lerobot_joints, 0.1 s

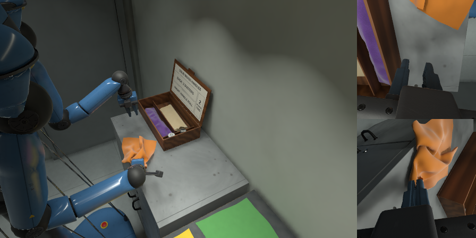R joints -6 -24 110 45 -66 -163, 346 -48 50, 29 68 -68, 27 62 74, 2. L joints 7 -3 118 2 -106 -116, 435 250 123, 15 0 -99, -93 33 -15, 26. Torso joints 844. Base. Camera 178 -688 880, 38 66 -65, 87 -50 0
{"right_j1.pos": -5.5, "right_j2.pos": -23.8, "right_j3.pos": 109.6, "right_j4.pos": 44.8, "right_j5.pos": -66.1, "right_j6.pos": -163.0, "right_grip.pos": 2, "left_j1.pos": 6.8, "left_j2.pos": -3.0, "left_j3.pos": 117.6, "left_j4.pos": 1.5, "left_j5.pos": -105.8, "left_j6.pos": -115.6, "left_grip.pos": 28, "t1.pos": 844.4, "forward.pos": 0.0, "left.pos": 0.0, "turn_left.pos": 0.0}

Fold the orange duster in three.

{"right_j1.pos": -6.6, "right_j2.pos": -23.9, "right_j3.pos": 110.1, "right_j4.pos": 43.8, "right_j5.pos": -65.8, "right_j6.pos": -161.6, "right_grip.pos": 0, "left_j1.pos": 7.4, "left_j2.pos": -3.0, "left_j3.pos": 117.4, "left_j4.pos": 1.8, "left_j5.pos": -105.7, "left_j6.pos": -116.1, "left_grip.pos": 28, "t1.pos": 844.4, "forward.pos": 0.0, "left.pos": -33.0, "turn_left.pos": 0.0}
